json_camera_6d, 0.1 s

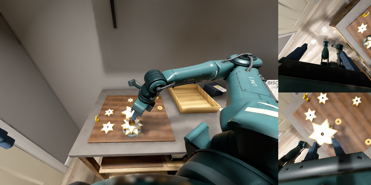R -11 101 449, -30 66 68, 46 -52 71, 48. L -358 135 189, 0 80 59, 84 -32 43, 110. Base. Head -32 36. Camera 512, 0 -81 -59
{"right": {"position": [-0.011, 0.101, 0.449], "rotation": [-0.834, -0.532, 0.149, 0.462, -0.525, 0.715], "gripper": 0.048}, "left": {"position": [-0.358, 0.135, 0.189], "rotation": [-0.537, -0.501, 0.679, 0.844, -0.318, 0.432], "gripper": 0.110}, "base": [0.000, 0.000, 0.000], "head": [-0.566, 0.635]}

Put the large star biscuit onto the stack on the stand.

{"right": {"position": [-0.011, 0.116, 0.459], "rotation": [-0.834, -0.532, 0.149, 0.463, -0.525, 0.714], "gripper": 0.044}, "left": {"position": [-0.358, 0.135, 0.189], "rotation": [-0.537, -0.501, 0.679, 0.844, -0.318, 0.432], "gripper": 0.110}, "base": [0.000, 0.000, 0.000], "head": [-0.564, 0.635]}
